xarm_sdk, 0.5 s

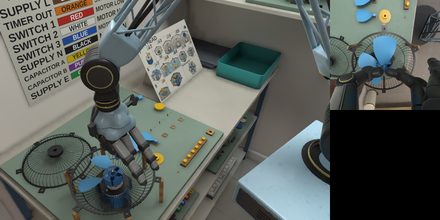R 467 381 202, -3 -1 -100, -97 -24 3, 3, tips 0 -16 158, 30 114 165, 0 11 160, -30 125 156. Base. Camera -1 584 763, 61 -49 -63, -61 -79 2
arm.set_servo_cartesian([467.1, 381.0, 202.3, 178.2, -0.3, -76.1])
arm.set_gripper_position(19)
arm.move_thumb(0.0, -16.2, 158.3)
arm.move_index(30.3, 113.8, 165.3)
arm.move_middle(0.0, 10.5, 160.1)
arm.move_ring(-30.3, 125.2, 155.8)
base.move(0.0, 0.0, 0.0)

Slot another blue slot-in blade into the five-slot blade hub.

arm.set_servo_cartesian([464.5, 386.8, 168.0, 178.3, 0.4, -71.2])
arm.set_gripper_position(2)
arm.move_thumb(0.0, -11.2, 155.8)
arm.move_index(30.3, 113.9, 165.2)
arm.move_middle(0.0, 3.6, 156.6)
arm.move_ring(-30.3, 125.2, 155.7)
base.move(0.2, 0.1, 0.0)
